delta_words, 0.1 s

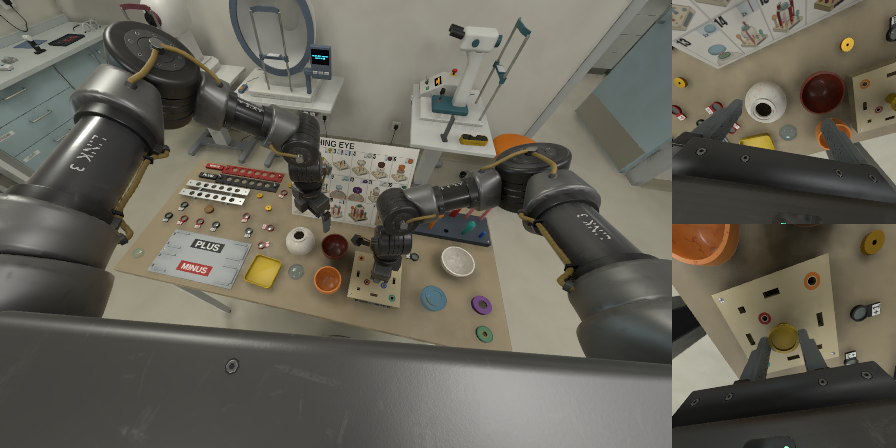R 130 661 251, 0 100 0, 28 0 96, 40. L -71 576 401, 0 100 1, 69 1 -72, 110. Base. Camera 1583, 0 84 55, 100 0 0

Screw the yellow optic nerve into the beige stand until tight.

R right 0 ccw 1 open 12 L right 0
